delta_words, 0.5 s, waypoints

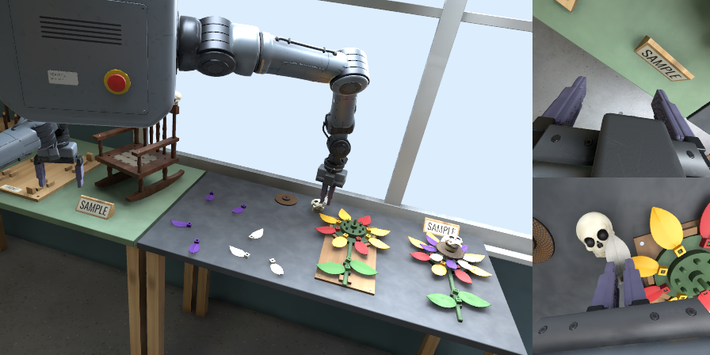R 297 662 1198, 0 100 0, 93 0 -37, 13. L -542 616 1045, 0 100 0, 98 0 17, 94. Base. Camera 739, 6 45 89, 99 -13 0

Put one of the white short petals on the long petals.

R right 91 down 5 near 47 ccw 6 close 4 L right 0 B500500500
